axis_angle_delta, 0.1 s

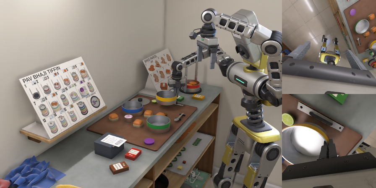R 268 -476 93, 0 0 -100, -99 13 0, 3. L 389 109 508, 0 0 -100, 0 -100 0, 110. Base. Camera 1079 1347 928, -27 -88 -38, -96 30 0

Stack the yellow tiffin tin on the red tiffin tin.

right position: -1.7 -1.4 4.9; rotation: 0.00 0.00 -1.00 4.0; gripper: 0.0
left position: 0.0 0.0 0.0
base: 0.0 0.0 0.0
